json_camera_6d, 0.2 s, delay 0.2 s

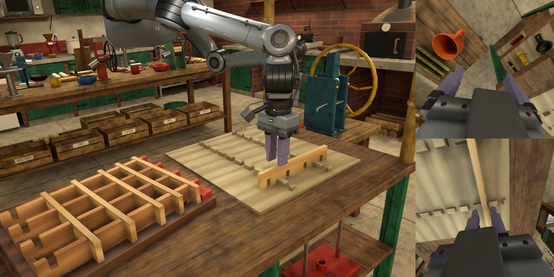R 179 50 826, 6 93 36, 58 26 -77, 28. L 374 -164 1369, 6 93 36, -29 37 -88, 94. Base. Camera 435, -6 -93 -36
{"right": {"position": [0.179, 0.050, 0.826], "rotation": [0.809, -0.253, 0.530, 0.585, 0.263, -0.767], "gripper": 0.028}, "left": {"position": [0.374, -0.164, 1.369], "rotation": [0.954, 0.052, -0.294, -0.292, 0.365, -0.884], "gripper": 0.094}, "base": [0.000, 0.000, 0.000]}

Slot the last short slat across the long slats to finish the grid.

{"right": {"position": [0.180, 0.062, 0.829], "rotation": [0.813, -0.263, 0.519, 0.578, 0.263, -0.772], "gripper": 0.028}, "left": {"position": [0.374, -0.165, 1.369], "rotation": [0.954, 0.051, -0.294, -0.292, 0.364, -0.884], "gripper": 0.094}, "base": [0.000, 0.000, 0.000]}
